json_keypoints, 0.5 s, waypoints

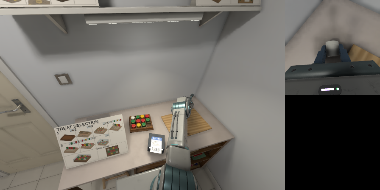R 685 -539 21, 40 -51 -76, -79 -62 0, 34. Base. Head -14 40. Camera 6 129 855, 74 -19 -64, -24 -97 0
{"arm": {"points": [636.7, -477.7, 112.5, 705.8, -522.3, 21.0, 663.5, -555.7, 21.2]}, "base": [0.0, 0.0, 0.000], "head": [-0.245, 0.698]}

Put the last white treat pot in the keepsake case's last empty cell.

{"arm": {"points": [635.5, -476.0, 131.7, 691.4, -531.2, 40.3, 675.6, -543.5, 40.4]}}
